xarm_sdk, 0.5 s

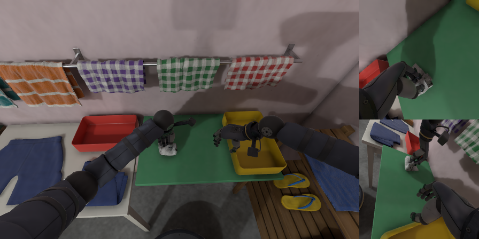R 479 -189 933, -1 0 -100, 54 84 0, 47, tips 15 16 125, 21 78 125, 4 78 125, -12 78 122, -28 81 109. L 511 42 882, -37 -4 -93, -92 -10 37, 4, tips 17 -39 123, 22 -59 125, 4 -58 124, -13 -54 122, -28 -56 109. Base. Head 0 50. Camera 127 0 1534, 64 0 -77, 0 -100 0
right.set_servo_cartesian([479.3, -189.3, 932.5, -179.9, -0.4, 147.6])
right.set_gripper_position(420)
right.move_thumb(15.1, 15.7, 124.6)
right.move_index(21.0, 78.0, 125.2)
right.move_middle(3.9, 78.2, 125.0)
right.move_ring(-12.3, 78.5, 121.7)
right.move_little(-27.7, 80.6, 109.4)
left.set_servo_cartesian([510.6, 42.2, 881.9, 158.0, 0.0, -83.6])
left.set_gripper_position(35)
left.move_thumb(16.7, -39.4, 123.1)
left.move_index(21.7, -58.6, 124.8)
left.move_middle(3.7, -58.3, 124.3)
left.move_ring(-12.6, -54.1, 122.0)
left.move_little(-27.8, -55.9, 109.5)
base.move(0.0, 0.0, 0.0)
head.move(0.0, 50.1)

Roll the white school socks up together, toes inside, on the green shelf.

right.set_servo_cartesian([479.2, -189.4, 932.5, -179.9, -0.4, 147.6])
right.move_thumb(15.0, 16.1, 124.6)
right.move_index(21.0, 78.2, 125.2)
right.move_middle(4.0, 78.9, 124.9)
right.move_ring(-12.3, 79.4, 121.7)
right.move_little(-27.7, 80.5, 109.4)
left.set_servo_cartesian([514.6, 43.5, 884.1, 155.9, 0.2, -83.5])
left.set_gripper_position(0)
left.move_thumb(17.5, -54.3, 117.3)
left.move_index(20.8, -48.5, 121.1)
left.move_middle(4.0, -54.5, 122.7)
left.move_ring(-12.5, -54.1, 121.7)
left.move_little(-27.8, -56.2, 109.5)
base.move(-0.1, 0.0, 0.0)
head.move(0.1, 50.1)
